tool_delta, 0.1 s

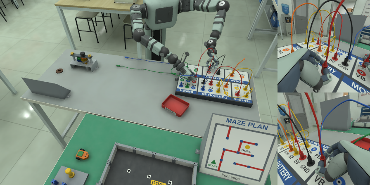R 336 851 917, 83 56 -4, -2 -5 -100, 2, tips 14 28 90, 15 48 91, 5 38 53, -8 36 47. L 440 849 1003, -60 53 -60, -69 5 73, 2, tips 14 -28 90, 15 -48 91, 5 -38 52, -8 -36 47. Base. Camera 925, -4 73 69, 100 5 0

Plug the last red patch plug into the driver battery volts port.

R490510507501498502498t500506497i501493496m500500500r500500500 L500500500500500500498t501493497i501506497m500500500r500500500 B500500500
